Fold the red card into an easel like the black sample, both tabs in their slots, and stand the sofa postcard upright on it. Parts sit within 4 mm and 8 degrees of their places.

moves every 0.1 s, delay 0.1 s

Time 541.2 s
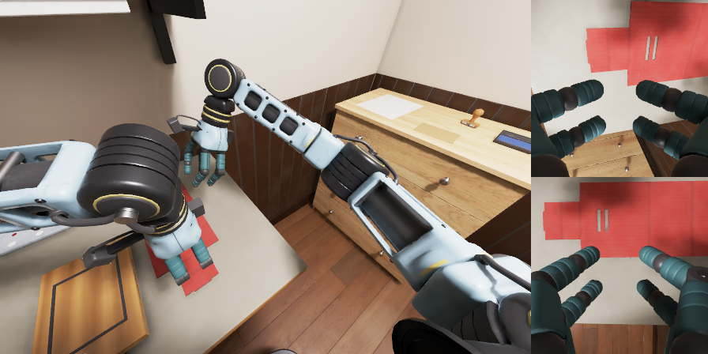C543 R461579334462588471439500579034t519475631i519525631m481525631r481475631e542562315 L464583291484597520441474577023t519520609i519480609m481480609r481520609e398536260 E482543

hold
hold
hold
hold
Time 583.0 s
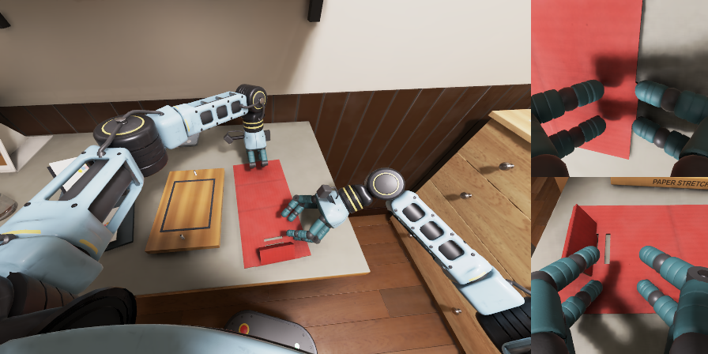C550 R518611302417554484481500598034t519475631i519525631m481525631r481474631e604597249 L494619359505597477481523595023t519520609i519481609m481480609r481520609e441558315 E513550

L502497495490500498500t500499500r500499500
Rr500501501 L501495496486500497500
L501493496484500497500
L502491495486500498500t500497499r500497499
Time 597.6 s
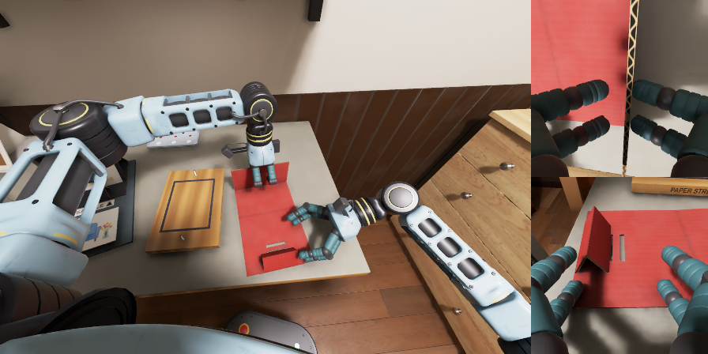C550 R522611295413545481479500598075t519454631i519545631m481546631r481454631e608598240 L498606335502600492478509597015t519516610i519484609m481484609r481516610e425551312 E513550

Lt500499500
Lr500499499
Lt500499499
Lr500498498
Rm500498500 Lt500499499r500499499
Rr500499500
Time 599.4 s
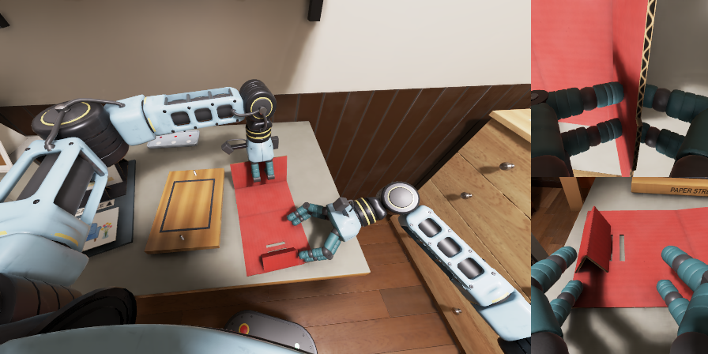C550 R522611295413545481479500598075t519454631i519545631m481546631r481454631e608598240 L497605339501600495478505597000t519511606i519496606m481496606r481510607e426551312 E513550

Rm500498500 L502479489505500501500
L504475485507501502500i500505497m500506496
L504471481508500502500
L505471476507500502500t500497498i500505496
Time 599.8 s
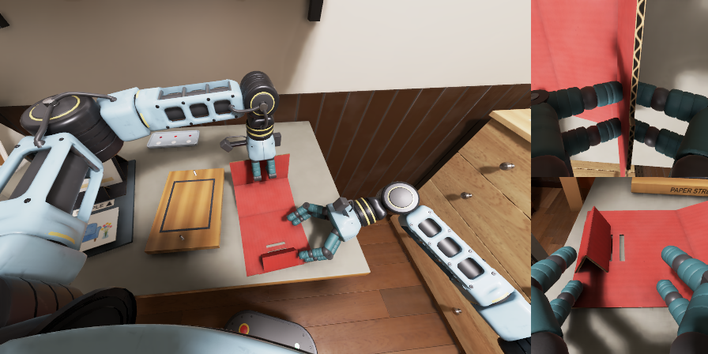C550 R522611295413545481479500598075t519454631i519545631m481546631r481454631e608598240 L498598335499600503478497598000t519511607i519496607m481496607r481510608e425547312 E513550

L507471471507500501500
L508474465506500501500
L509477459506500501500
L510483453505500502500
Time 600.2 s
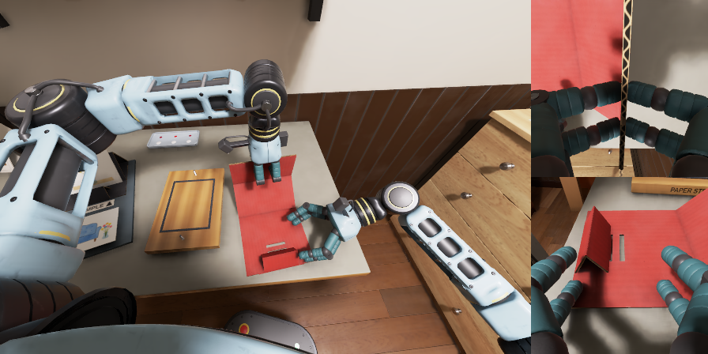C550 R522611295413545481479500598075t519454631i519545631m481546631r481454631e608598240 L500590325498599511478489597000t519511607i519496607m481496608r481510608e426542311 E513550

L511489450505500502500
L512497448504501501500e516489502
Rm500498501 L511503451503501501500t500498499i500505496m500506495r500495497e518490502
L508502466t500499500i500502498m500502498r500498499
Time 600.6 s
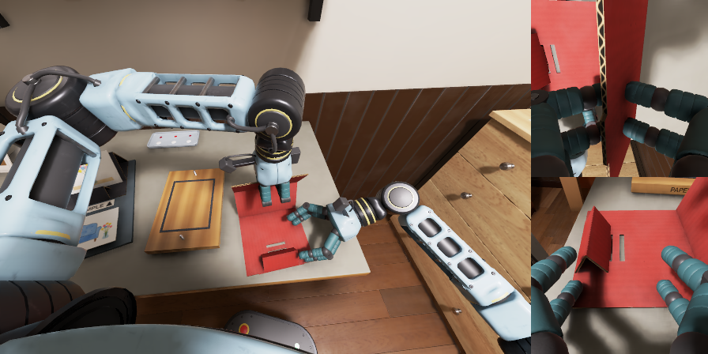C550 R522611295413545481479500598075t519454631i519545631m481546631r481454631e608598240 L504587309497598517478483596000t519511607i519495609m481495609r481510607e431538312 E513550

L504498485498500500500t500501500i500500499m500499499r500501500
L499493508495500499500t500503500i500498498m500498498r500503500
L495490524494500498500t500501500i500501498m500500498r500501500
L492488534493500499500t500502500i500499499m500499499r500502500
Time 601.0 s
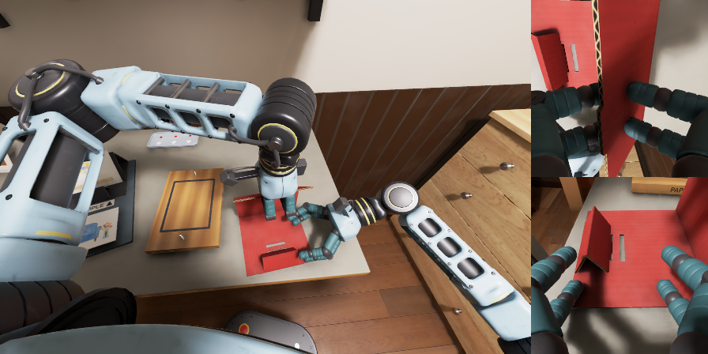C550 R522611295413545481479500598075t519454631i519545631m481546631r481454631e608598240 L504586308497599514479486597004t519513607i519493608m481493608r481513608e431538312 E513550

L491487539492500498500t500506500i500492500m500492500r500505500
L491484538492500499500t500514503i500481501m500483501r500514502
L492481535493500498500t500507501i500490500m500490500r500506500
L493476532494500499500t500511506i500486504m500486504r500511505
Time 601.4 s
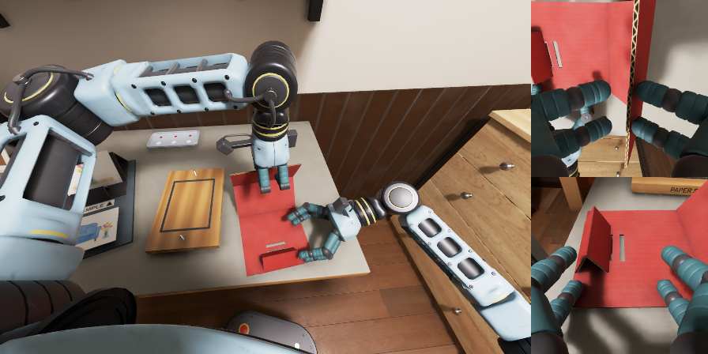C550 R522611295413545481479500598075t519454631i519545631m481546631r481454631e608598240 L502582318499600506478494597024t519522609i519482609m481483609r481521609e428539311 E513550

L493473529495500499500t500517516i500480514m500479514r500516516
L495479521t500515513i500481514m500481514r500514512
Lr500512508
Lr500506503
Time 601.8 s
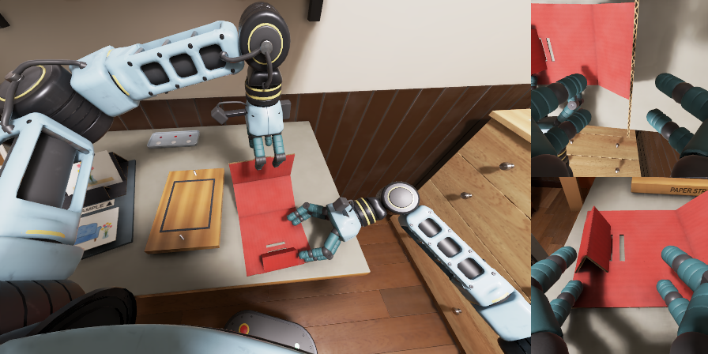C550 R522611295413545481479500598075t519454631i519545631m481546631r481454631e608598240 L500574327500600500478500598061t519539623i519462622m481462622r481537622e427537311 E513550

hold
hold
R501499499t500497500i500503501m500501501r500496500 L498501509499500500500
R503492497500499499500i500503500m500501500 L496502519498500499500
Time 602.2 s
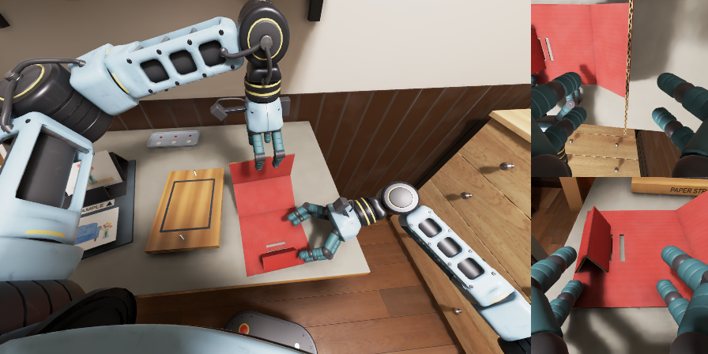C550 R522611295413545481479500598075t519454631i519545631m481546631r481454631e608598240 L500574328500600500478500598063t519539623i519460623m481460623r481540624e427537311 E513550

R510488488499493498500m500502500r500495499 L494503527497500499500
R516486478498486497500r500498500 L494503529497500499500
R521488468498481495500i500501500 L493503528
R522491462498480495500m500501500r500501500 L493504527498500499500
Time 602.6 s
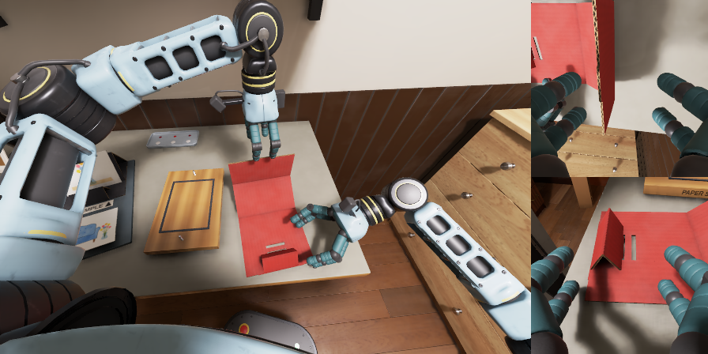C550 R526607289417547471468502595080t519451631i519548631m481548631r481450631e610595239 L498575336501600496479504598063t519539623i519460623m481460624r481540624e428538311 E513550

R517496458498484496500 L494506525497500499500
R511502457498489497500 L495510521496500499500
R504509466 L496513517496500499500
R501512478 L496516512496500499500
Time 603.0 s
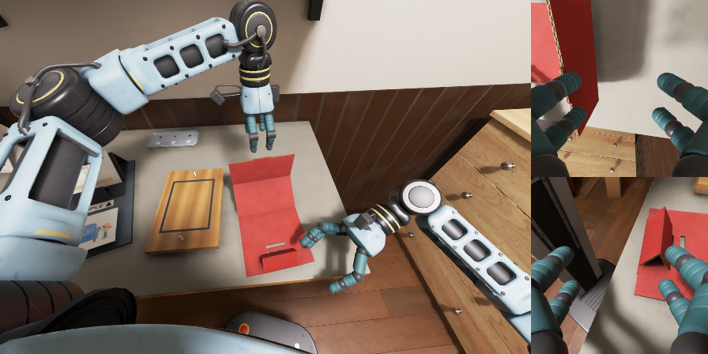C550 R531607276424550459455505589081t519451631i519549631m481548631r481451631e613593235 L496578344502600492479509597063t519539623i519460623m481460624r481540624e430540312 E513550

R499514490 L498518503496500499500
R499513496500499500500 L500519494496499499500
R499509499 L503516485
L504510478
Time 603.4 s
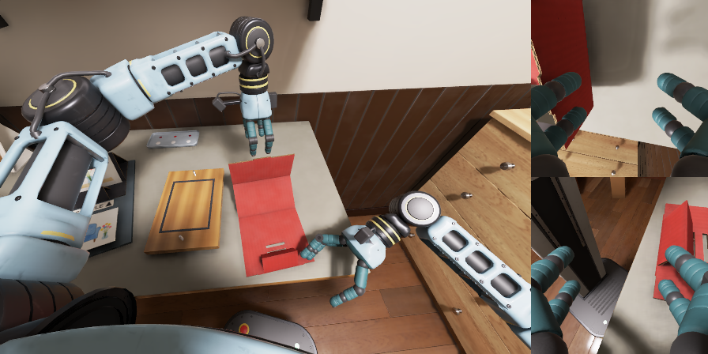C550 R531610274424550458454504589081t519451631i519549631m481548631r481452631e614593233 L496584344503599487478513597063t519539623i519460623m481460624r481540624e430543312 E513550

Rm500501500 L505503472500500500500
L506499468501500500500
L507498465
Rm500502500 L508499463502500501500
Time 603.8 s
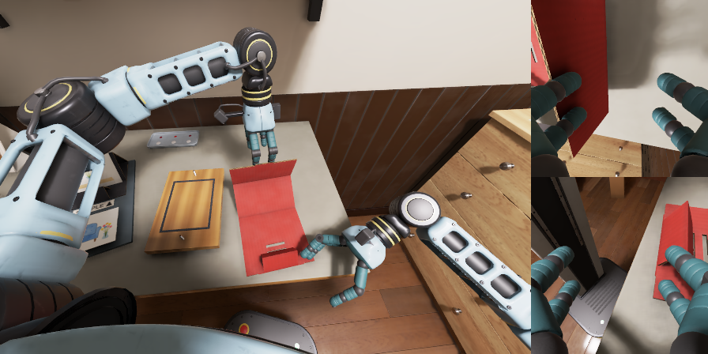C550 R531610274424550459454502589081t519451631i519549631m481547631r481452631e614593233 L498584335503599488478512597063t519539623i519460623m481460624r481540624e427544312 E513550

L508502463502500501500
L508506463
L507510464502500500500
Rm500503501 L507513466502500500500
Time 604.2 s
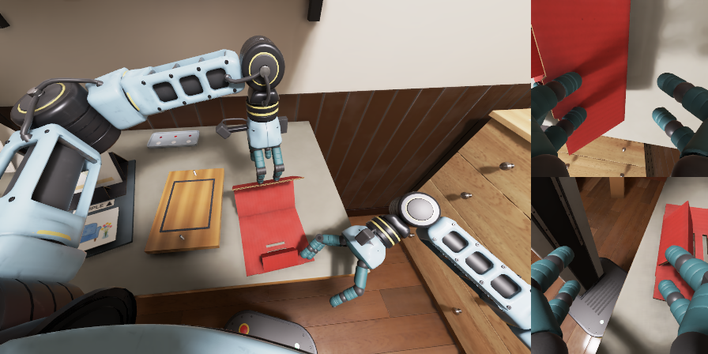C550 R531610274424550459454502589081t519451631i519549631m481548631r481452631e614593233 L501586323502600491478509597063t519539623i519460623m481460624r481540624e426544312 E513550

L506518469503500500500
L505523472503500501500
L505527475503501501500e501504501
L504530478503501501500e502505501
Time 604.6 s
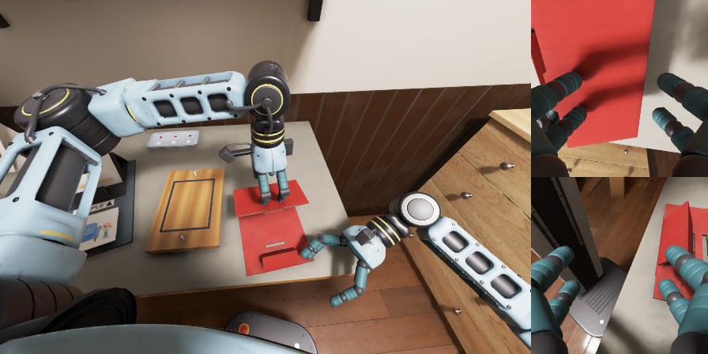C550 R531610274424550459454502589081t519451631i519549631m481548631r481452631e614593233 L503592314501600495478505597063t519539623i519460623m481460623r481540624e426545312 E513550

Re499500503 L503529482503500501500e503507502
Rm500504500 L502528487503500501500
L501523491503500500500
L500520495503500500500
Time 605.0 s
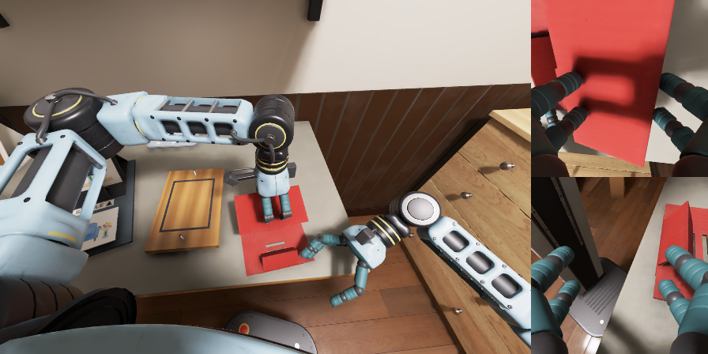C550 R531610274424550459454502589081t519451631i519549631m481548631r481452631e614593233 L504601309500600498478502598063t519539623i519460623m481460623r481540624e427548313 E513550

L500512497m500499500
hold
hold
Rm500504500 L499501500
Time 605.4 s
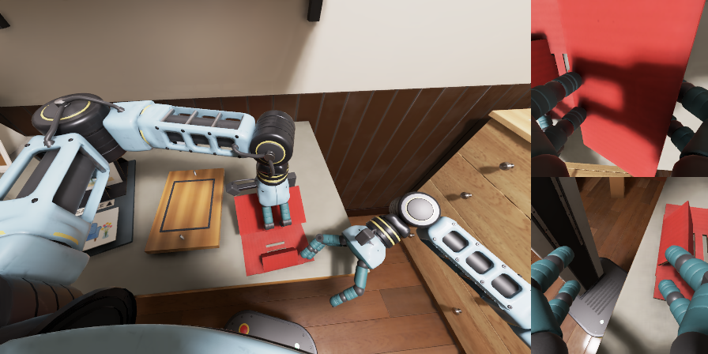C550 R531610274424550459454502589081t519451631i519549631m481548631r481452631e614593233 L504604308500600500478500598063t519540623i519460623m481460623r481540624e428549313 E513550

hold
Rm500505500
L499500499m500500501
L500500496
L501500493
L501503492
L501506492
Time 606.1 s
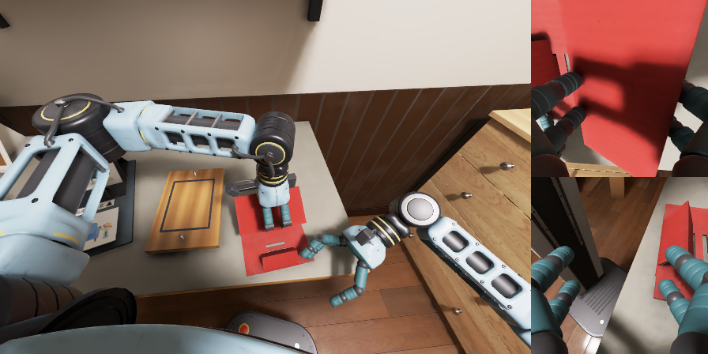C550 R531610274424550459454502589081t519451631i519549631m481548631r481452631e614593233 L504604307500600500478500598064t519540623i519460623m481459624r481541624e428549313 E513550

L501509493m500501500r500499500
L501510494
Rm500506500 L501511495
L500509496
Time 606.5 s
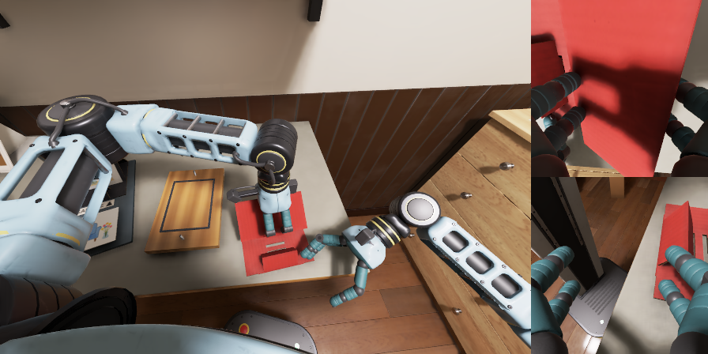C550 R531610274424550459454502589081t519451631i519549631m481548631r481452631e614593233 L505607305500600500478500598065t519541623i519460624m481459624r481541624e429550313 E513550

Lm500502499r500498499
Lt500498500
L499502499r500497500
hold
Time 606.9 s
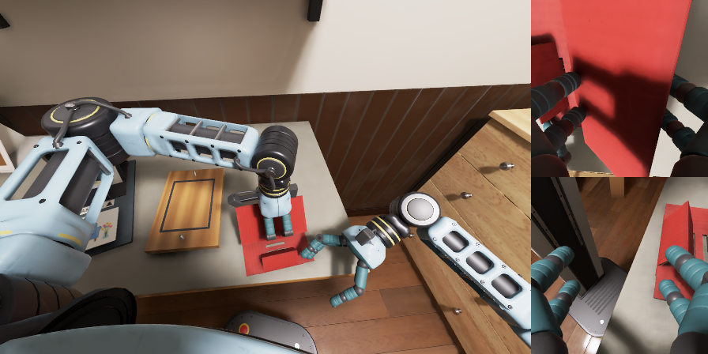C550 R531610274424550459454502589081t519451631i519549631m481548631r481452631e614593233 L505608304500600500478500598066t519541623i519459624m481460624r481541623e429550313 E513550

Lt500497501
Lr500497501
Rm500506500 Li500502501m500502500r500496501
Lt500497500i500502500
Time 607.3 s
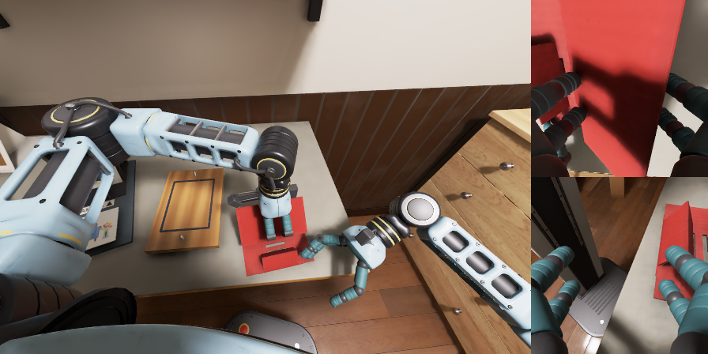C550 R531610274424550459454502589081t519451631i519549631m481548631r481452631e614593233 L505608304500600500478500598065t519541624i519459624m481460623r481541624e429551313 E513550

Rm500507500 Li500502500r500497500
hold
hold
Rm500507499 L499504500
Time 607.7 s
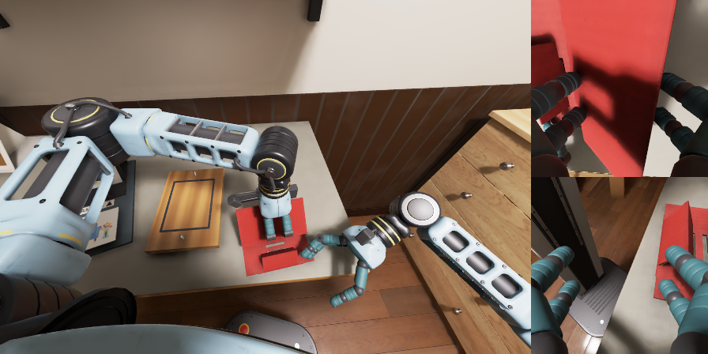C550 R531610274424550459454502589081t519451631i519549631m481548632r481452631e614593233 L505608304500600500478500598064t519540624i519460624m481460623r481540624e429551313 E513550

L499507499
L499509499
L499509499t500498499
hold
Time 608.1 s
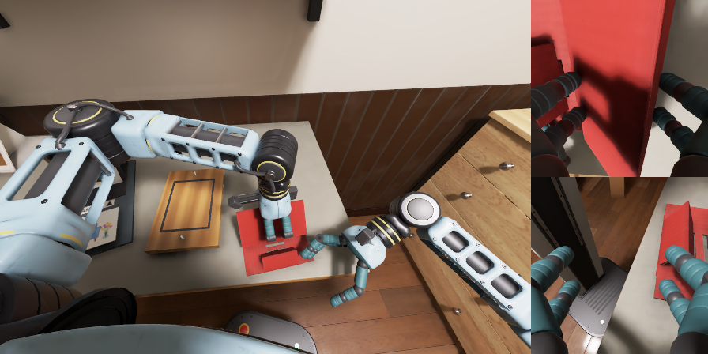C550 R531610274424550459454502589081t519451631i519549631m481548631r481452631e614593233 L505610304500600500478500598064t519540624i519460624m481460623r481540624e429551313 E513550

hold
Lt500498500
Li500502499
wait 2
L499504499t500498501i500502500
L499505499r500498499
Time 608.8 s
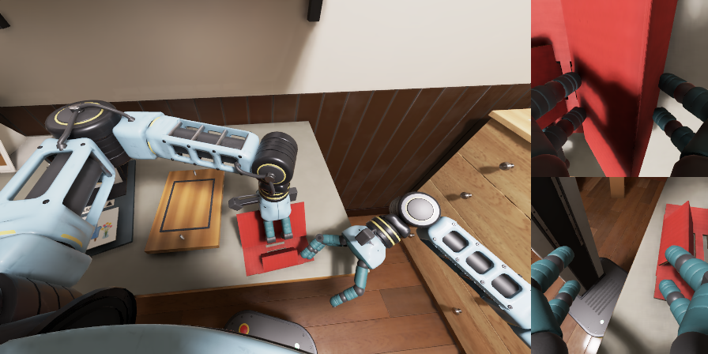C550 R531610274424550459454502589081t519451631i519549631m481548631r481452631e614593233 L505611304500600501478499598063t519540623i519460623m481460623r481540624e429552313 E513550

L499506499
Rm500507499 L499506499
L500506498t500498500
L500507497
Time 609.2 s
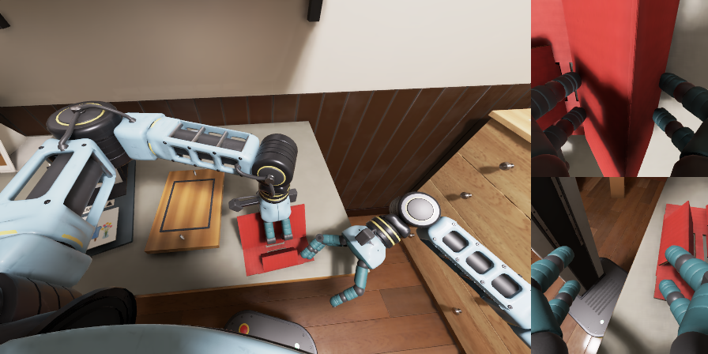C550 R531610274424550459454502589081t519451631i519549631m481549631r481452631e614593233 L505612304500600501478499598064t519540624i519460623m481460623r481540623e429552314 E513550

L500507497r500498501
L500508497r500497501
L499509497
L499508498t500496501m500501501r500495501
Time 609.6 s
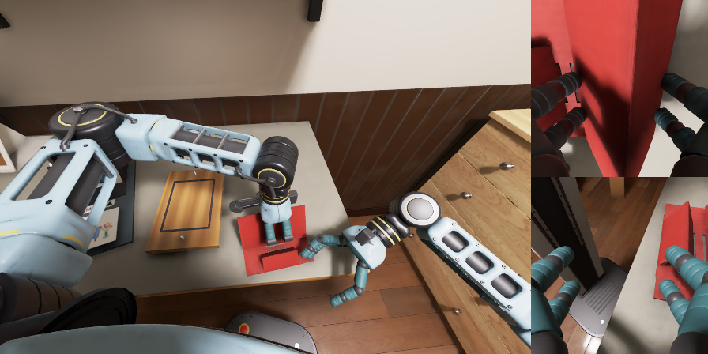C550 R531611274424550459454503589081t519451631i519549631m481548631r481452631e614593233 L505613303500600501478499598065t519542623i519461623m481460623r481542623e430552314 E513550

L499504499t500495501
Rm500508500 L499499501t500494501i500501501r500494501
L499495501r500493501
L499490501t500493500r500493501
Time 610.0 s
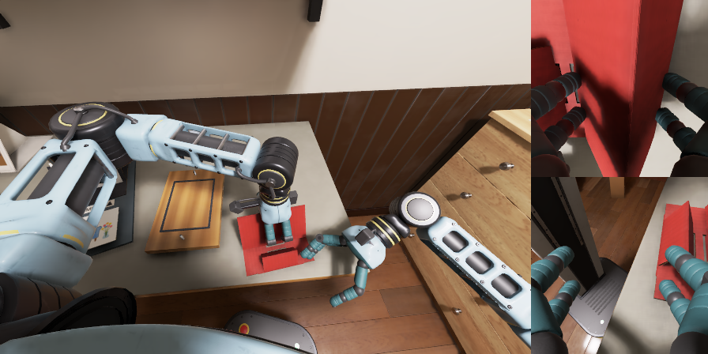C550 R531610274424550459454502589081t519451631i519549631m481548631r481452631e614593233 L505612304500600501478499598066t519542624i519460624m481459624r481542624e430552314 E513550

L499486500
L499483500
L499487500i500500499m500500499
Rm500508499 Lt500501499i500499499r500501499
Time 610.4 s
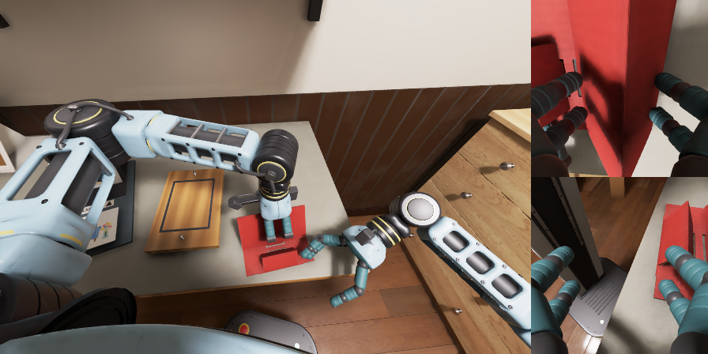C550 R531610274424550459454502589081t519451631i519549631m481549631r481452631e614593233 L505608304500600500478500598059t519536624i519461624m481461624r481536624e429550313 E513550

Lt500504499r500503499
Lt500504500m500499500r500504499
hold
hold
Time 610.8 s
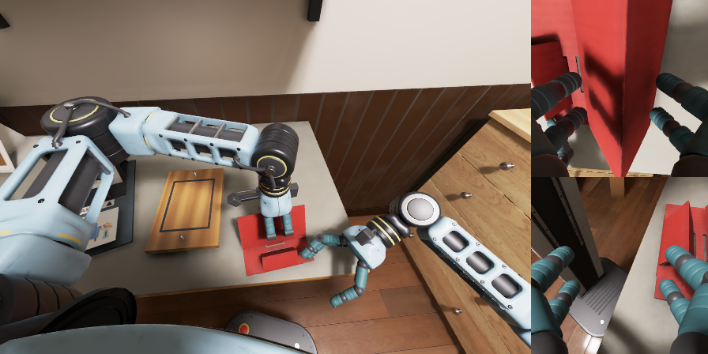C550 R531610274424550459454502589081t519451631i519549631m481549631r481452631e614593233 L505607304500600500478500598063t519540623i519460623m481460624r481539623e429550313 E513550

hold
hold
L498500500
hold
L498500501
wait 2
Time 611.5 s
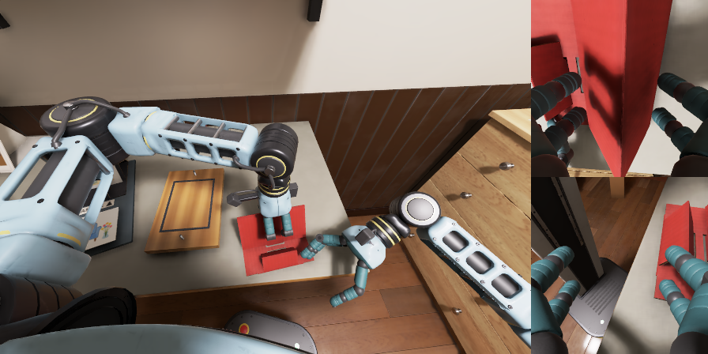C550 R531610274424550459454502589081t519451631i519549631m481549631r481452631e614593233 L505607304500600500478500598063t519540624i519460623m481460624r481540623e429550313 E513550

L499501500
hold
R499501500m500508498 L499497500
R500495500 L499491500
R504486500 L499483500
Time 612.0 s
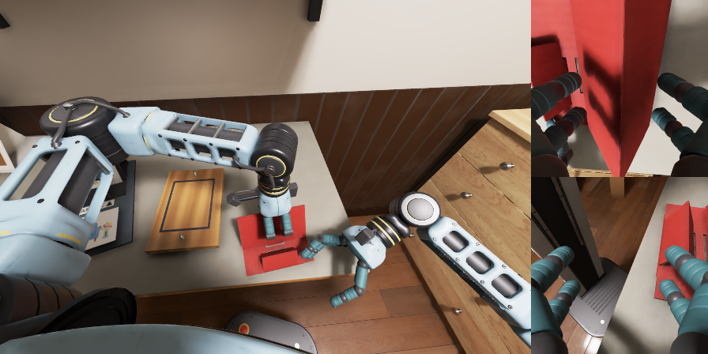C550 R531610274424550459454503589081t519451631i519549631m481551631r481452631e614593233 L505606304500600500478500598063t519540624i519460623m481460624r481540623e429550313 E513550

R510476498m500505499 L499474499
R518467495m500496501 L499470498
R525460493m500494501 L499472498
R527455496499501499500m500494501 L500476498
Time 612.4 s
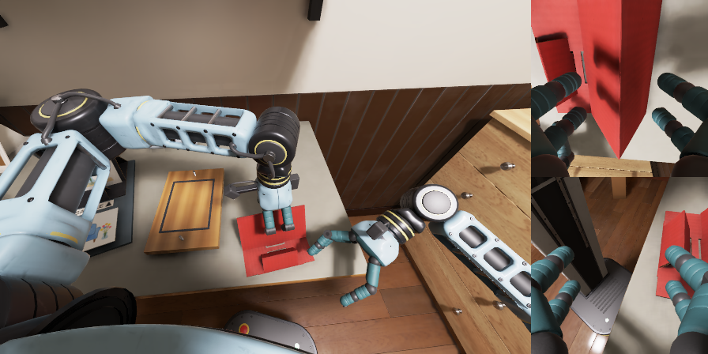C550 R536601273424550458454505589081t519451631i519549631m481552630r481452631e617588232 L505598303500600500478500598064t519540624i519460623m481460624r481540623e429546312 E513550

R525450503497504497500 L500479499
R517453514494507494500 L499480499
R506461525492511490500 L499480500
R497473533490514488500 L498480500
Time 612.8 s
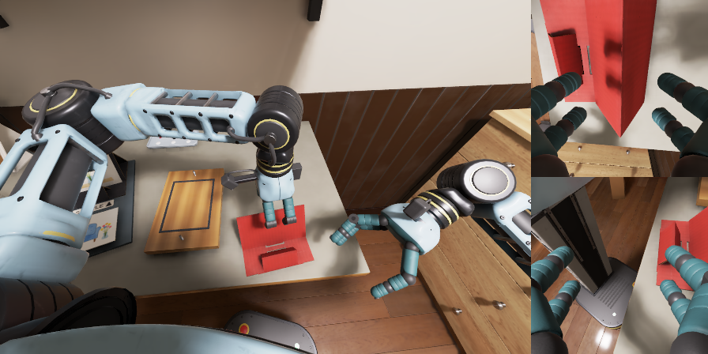C550 R542586276425553461461512591081t519451631i519549631m481549631r481452631e620582235 L505591304500600500478500598064t519540624i519460623m481460624r481540623e429543312 E513550

R491485537490516486500 L498480501
R488493538490517486500 L495480503501501498500
R486497537490517486500 L492483506501501496500
R485499537490518486500 L488486509502502495500
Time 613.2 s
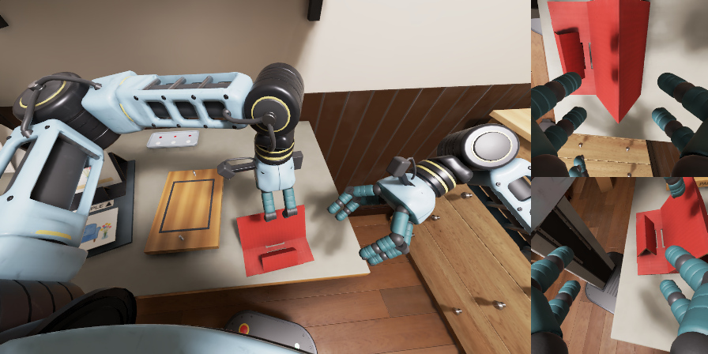C550 R539583288427560467480528594081t519451631i519549631m481549631r481452631e616580247 L504585304502600501479500598064t519540624i519460623m481460624r481540623e427541311 E513550

R484499536491518485500 L485489512503502494500
R484500536492518485500 L483491514504502494500
R484499535492518485500 L482492514504501494500e474500490
R484499534493519485500 L481492513504501495500e474499489
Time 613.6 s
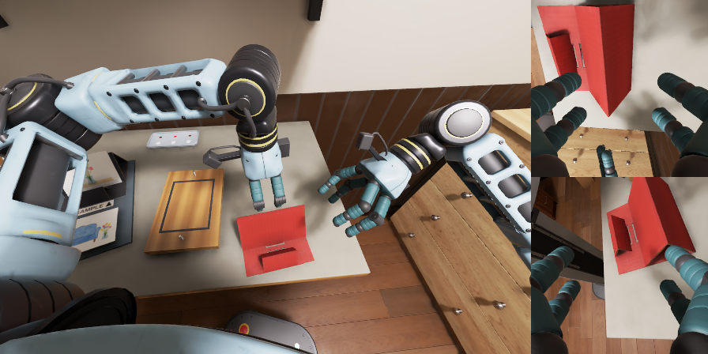C550 R535583300432569474504539592081t519451631i519549631m481549631r481452631e611577258 L499581309509600504481498598064t519540624i519460623m481460624r481540623e419541309 E513550

R483499533494519485500 L481492512504500496500
R483500532495519485500 L481493512505500496500
R483500531495520485500 L481494512505500497500
R484499530496520485500 L481494512505500497500
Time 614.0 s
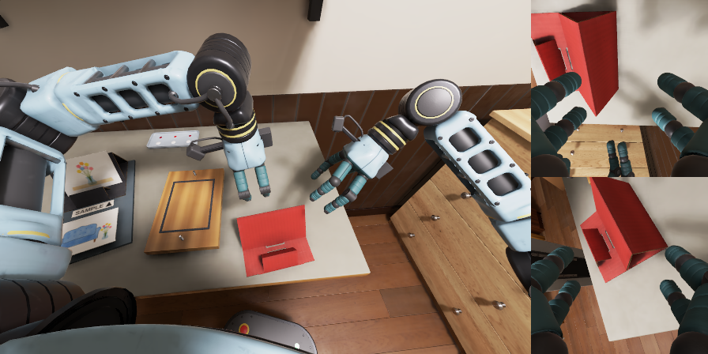C550 R530583311440578481529543586081t519451631i519549631m481549631r481452631e605572267 L493579313513599509481494598064t519540624i519460623m481460624r481540623e411541305 E513550

R484499530497520486500 L480494511505500498500
R484499529499520486500 L480494510505499498500
R484499528500521486500 L480495509505499499500
R485499527500521486500 L480495509505499499500
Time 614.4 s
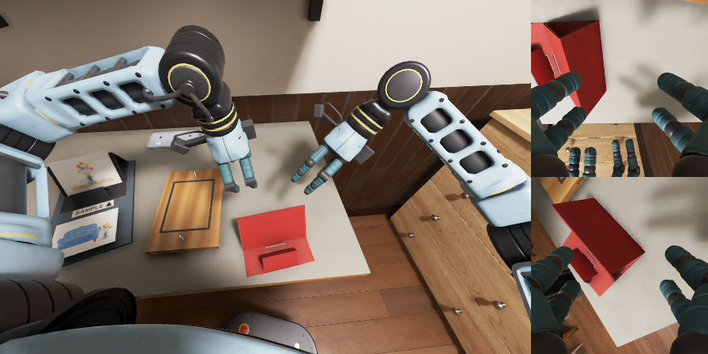C550 R525583321450586491554539575081t519451631i519549631m481549631r481452631e599567274 L487577317516598514480489597064t519540624i519460623m481460624r481540623e405542300 E513550

R486499527501521487500 L479495509506499500500
R487500526502521487500 L479495509506499500500
R487500526504521488500 L479495508506499501500
R488499525505521488500 L479495508505498501500
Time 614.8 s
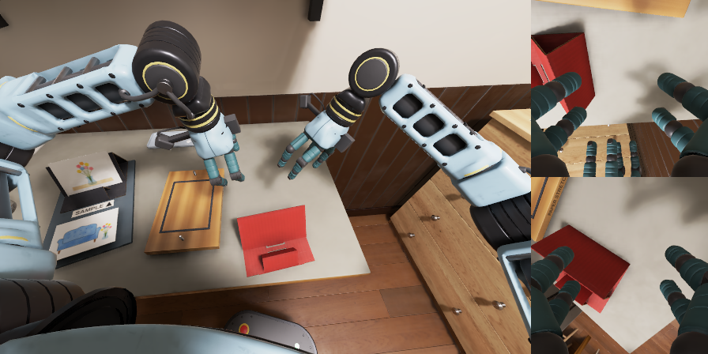C550 R521583330463593501575529560081t519451631i519549631m481549631r481452631e592561280 L480576321516597520479483596064t519540624i519460623m481460624r481540623e399543296 E513550

R489499524506522489500 L479496507505498501500
R490499523507522489500 L479496506506498501500
R491498523508522490500 L479496506506499502500
R491496522509521490500 L479495506506499502500
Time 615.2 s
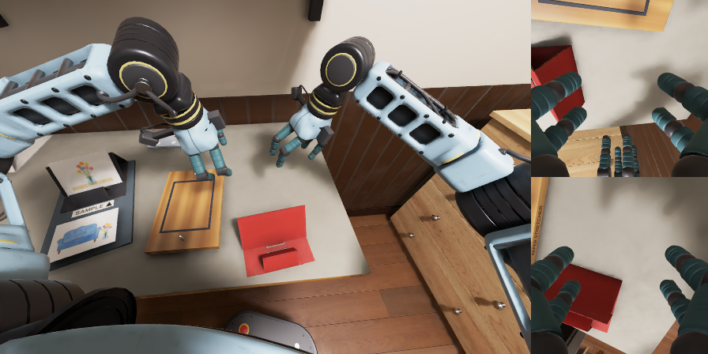C550 R518583339477596515590515541081t519451631i519549631m481549631r481452631e585556283 L473575323514595527477477595064t519540624i519460623m481460624r481540623e394544291 E513550

R492494521509521491500e479483507 L479495505506498503500
R493493517509517493500 L483496504
R496495510506511495500 L489497501
hold
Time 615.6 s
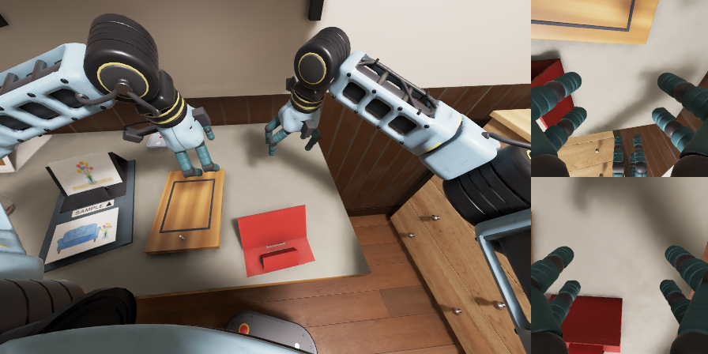C550 R515581345490596527597504523081t519451631i519549631m481549631r481452631e579551285 L467573325512594532476472593064t519540624i519460623m481460624r481540623e391545287 E513550

L500499499
R502500499
hold
hold
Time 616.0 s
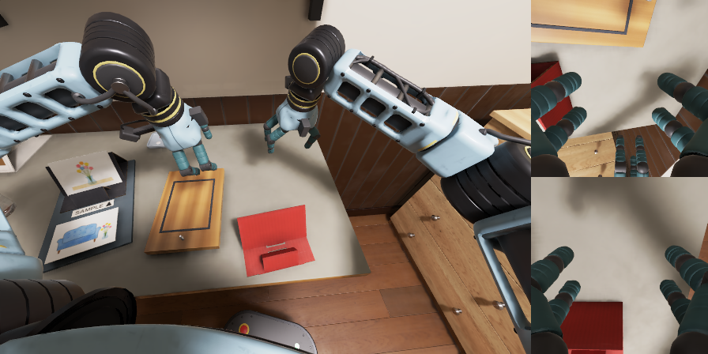C550 R515581346491596528597503522081t519451631i519549631m481549631r481452631e578550285 L467573325511594532476472593064t519540624i519460623m481460624r481540623e391545287 E513550

hold
L501499498
L502498497
hold
L502499498501500500500
hold
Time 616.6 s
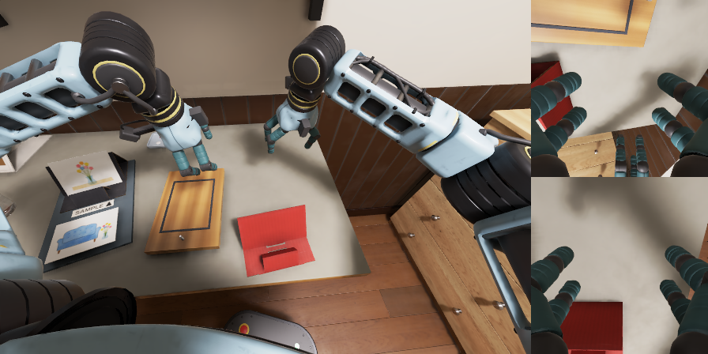C550 R515581346491596528597503522081t519451631i519549631m481549631r481452631e578550285 L467573325511594532476472593064t519540624i519460623m481460624r481540623e391545287 E513550

hold
hold
Rt500499500i500501500m500501500r500498500
Rt500488499i500512499m500511499r500488499
Rt500472494i500528494m500528494r500472494
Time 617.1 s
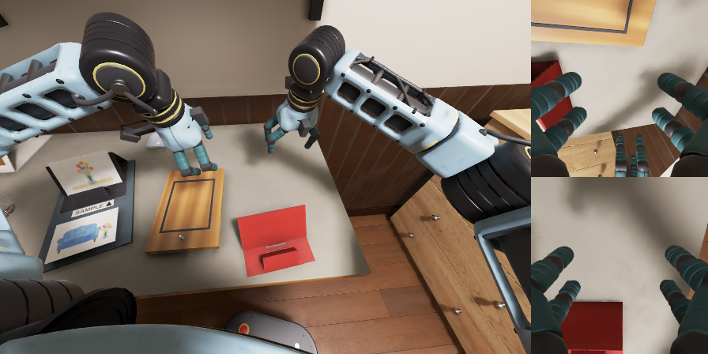C550 R515581346491596528597503522083t519450631i519549631m481550631r481450631e578550285 L467573325512594532476471593064t519540624i519460623m481460624r481540623e391545287 E513550

Rt500464486i500536487m500538486r500464487
Rt500469483i500534482m500533483r500466483
Rt500481487i500522486m500521486r500478486
hold
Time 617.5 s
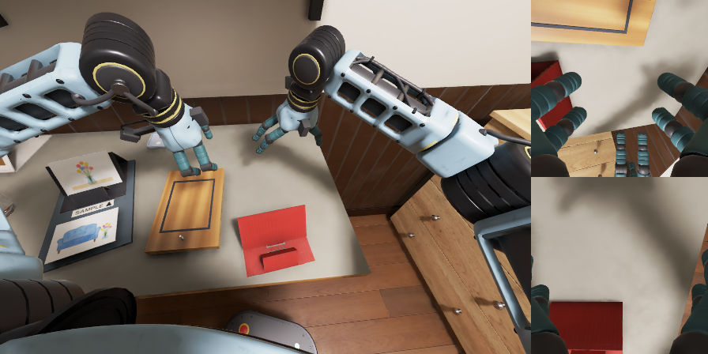C550 R515581346491596528597503522112t519411617i519587618m481588618r481413619e578550285 L467573325512594532476471593064t519540624i519460623m481460624r481540623e391545287 E513550

hold
hold
B499501500
B496506501
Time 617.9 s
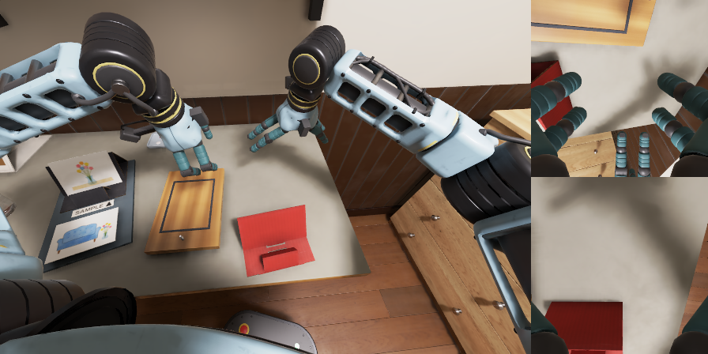C550 R515581346491596528597503522112t519407614i519595613m481592615r481406613e578550285 L467573325512594532476471593064t519540624i519460623m481460624r481540623e391545287 E513550

R501500498 B492513503
B486521506
B481529508
B476537510
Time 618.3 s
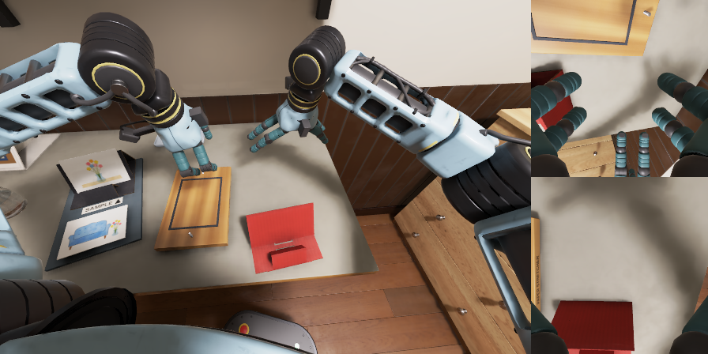C550 R515581345490596528597503522112t519406614i519595613m481592615r481406613e578551285 L467573325511594532476471593064t519540624i519460623m481460624r481540623e390545286 E513550

B472543511
B468548512
B465552513
B463556515
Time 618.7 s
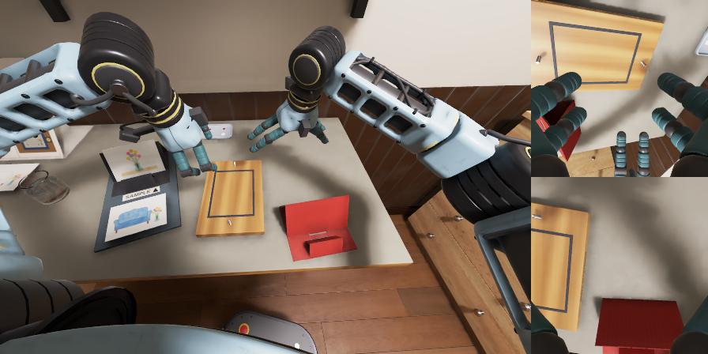C550 R515581345491596528597503522112t519406614i519595613m481592615r481406613e578551285 L467573325511594532476471593064t519540624i519460623m481460624r481540623e390545287 E513550

B461559516
B460561516
B459562516
B460561516
